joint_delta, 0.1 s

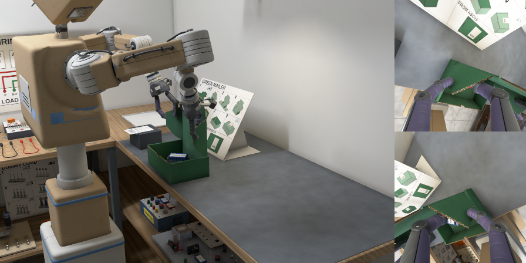R joints 107 35 -111 118 -56 -9 -55, 419 -160 183, 31 27 -91, -62 -67 -41, 25, tips 0 -21 146, 0 21 147. L joints 96 25 -95 106 -65 -8 -70, 434 93 184, 27 -31 -91, 45 -80 40, 26, tips 0 21 146, 0 -21 146. Torso joints 581. Base. Camera -289 -1464 659, 45 84 -30, 88 -48 -2

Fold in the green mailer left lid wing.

R500457519513461466713499i500499500 L510456501522470454745499t500500500i500501500 T495 B500500500
